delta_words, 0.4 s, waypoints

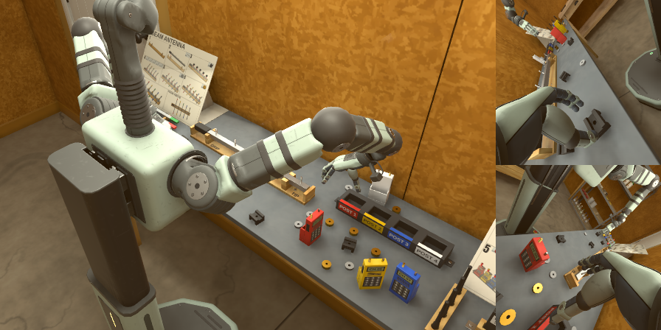R 252 858 916, 0 100 1, -91 0 41, 81, tips 13 -10 103, 18 89 104, 3 90 105, -11 90 102. L -330 980 1274, 0 100 0, -89 0 46, 46, tips 13 -10 104, 20 -69 106, 5 -69 105, -8 -34 56. Base. Camera 1031, -1 65 76, 100 2 0

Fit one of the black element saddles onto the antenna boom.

R right 0 tipaway 0 L down 31 away 2 close 1t500501501i500500500m500500500r500500500 B500500500
